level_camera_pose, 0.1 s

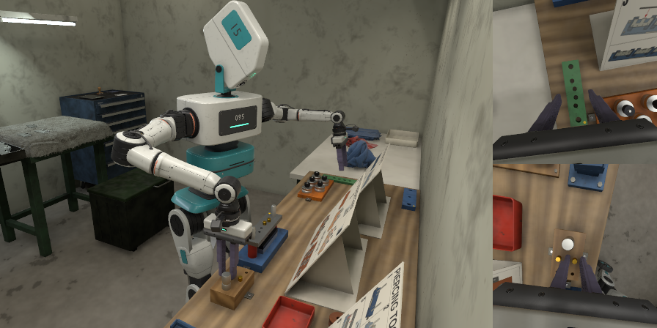R -41 628 854, 0 100 0, -90 0 43, 24. L 515 600 1719, 18 98 -10, -47 0 -88, 68. Base. Camera 687, 1 33 94, 100 -2 0
R490657464500600500410500543024 L629650680518598490453500412068 B500500500

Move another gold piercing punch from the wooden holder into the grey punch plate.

R490657464500600500410500543000
